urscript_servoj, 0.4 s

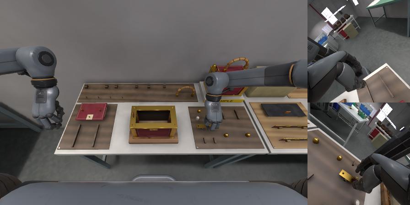R joints 83 65 -120 86 -58 78 20, 406 -286 819, 0 0 -100, -100 0 0, 26, tips 17 26 124, 25 68 124, 6 68 124, -13 40 67. L joints 96 97 -116 105 -66 98 17, 351 371 969, 1 0 -100, 100 0 1, 33, tips 16 -22 124, 26 -71 125, 6 -71 124, -13 -40 67. Torso joints 661. Base. Head 0 55. Camera 122 0 1405, 57 0 -82, 0 -100 0
servoj([1.4400, 1.1329, -2.0945, 1.5043, -1.0092, 1.3693, 0.3490]) # right
rq_move(186) # right
set_thumb([0.017, 0.026, 0.124]) # right
set_index([0.025, 0.068, 0.124]) # right
set_middle([0.006, 0.068, 0.124]) # right
set_ring([-0.013, 0.040, 0.067]) # right
servoj([1.6673, 1.6898, -2.0320, 1.8310, -1.1473, 1.7063, 0.2966]) # left
rq_move(168) # left
set_thumb([0.016, -0.022, 0.124]) # left
set_index([0.026, -0.071, 0.125]) # left
set_middle([0.006, -0.071, 0.124]) # left
set_ring([-0.013, -0.040, 0.067]) # left
set_torso([0.661])
set_base([0.000, 0.000, 0.0000])
set_head([-0.0009, 0.9604])

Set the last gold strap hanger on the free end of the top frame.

servoj([1.3947, 1.0937, -2.0933, 1.4631, -1.0118, 1.3365, 0.3388]) # right
rq_move(221) # right
set_thumb([0.017, 0.033, 0.124]) # right
set_index([0.025, 0.062, 0.124]) # right
set_middle([0.006, 0.061, 0.124]) # right
set_ring([-0.013, 0.041, 0.066]) # right
rq_move(167) # left
set_index([0.025, -0.071, 0.125]) # left
set_ring([-0.013, -0.040, 0.066]) # left
set_base([0.000, 0.000, 0.0001])
set_head([0.0012, 0.9598])
